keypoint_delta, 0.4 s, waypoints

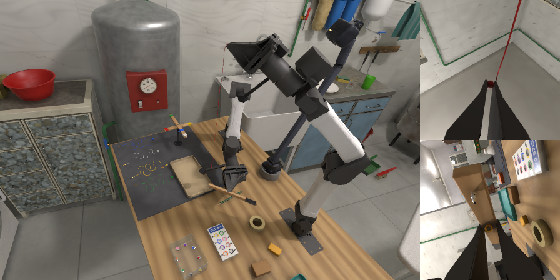R 134 737 578, 16 14 -98, 1 99 15, 17. L 73 200 623, -75 -51 42, -44 -9 -89, 8. Camera 854, 5 64 77, 100 -8 0

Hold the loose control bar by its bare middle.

R500500500500510501500491498 L500500500502500505498500496
